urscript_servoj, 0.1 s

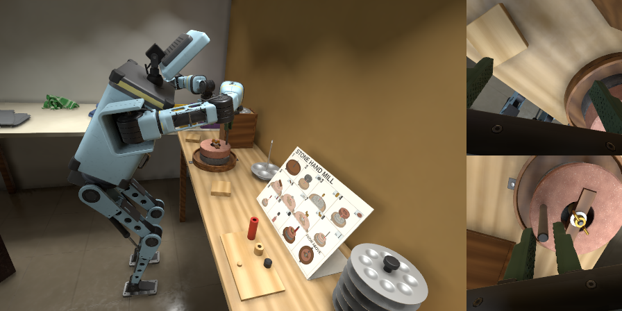R joints 130 -4 -90 74 -78 93 -49, 484 92 1006, 0 0 -100, -80 -60 0, 21. L joints 122 72 -84 131 97 -96 -83, 380 311 965, 0 0 -100, 61 -80 0, 110. Torso joints 392. Base. Camera 230 -1137 1476, 21 87 -45, 98 -18 11
servoj([2.2744, -0.0654, -1.5710, 1.2852, -1.3627, 1.6216, -0.8593]) # right
rq_move(205) # right
servoj([2.1250, 1.2514, -1.4669, 2.2813, 1.6933, -1.6813, -1.4530]) # left
rq_move(0) # left
set_torso([0.392])
set_base([0.000, 0.000, 0.0000])

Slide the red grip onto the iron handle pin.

servoj([2.3120, 0.0395, -1.5359, 1.3714, -1.3325, 1.6673, -0.8663]) # right
servoj([2.1255, 1.2465, -1.4671, 2.2804, 1.6935, -1.6826, -1.4489]) # left
set_base([0.000, 0.000, 0.0003])
